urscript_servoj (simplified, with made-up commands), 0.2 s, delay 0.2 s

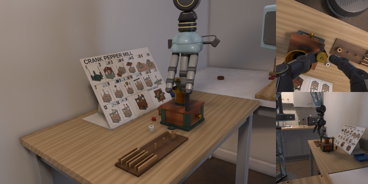R joints -13 42 25 122 -42 25 -84, 507 304 998, 0 0 -100, -91 41 0, 32, tips 0 -29 176, 30 124 157, 0 27 178, -30 125 157. Torso joints 692. Base. Camera -302 478 1212, 96 0 -28, -2 -100 -6
servoj([-0.2325, 0.7277, 0.4367, 2.1248, -0.7261, 0.4404, -1.4739])
rq_move(201)
set_thumb([0.000, -0.029, 0.176])
set_index([0.030, 0.124, 0.157])
set_middle([0.000, 0.027, 0.178])
set_ring([-0.030, 0.125, 0.157])
set_torso([0.692])
set_base([0.000, 0.000, 0.0000])

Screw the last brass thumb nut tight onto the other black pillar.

servoj([-0.0871, 0.7864, 0.6196, 2.1267, -0.9564, 0.5348, -2.1090])
set_middle([0.000, 0.026, 0.178])
set_base([0.000, 0.000, -0.0002])
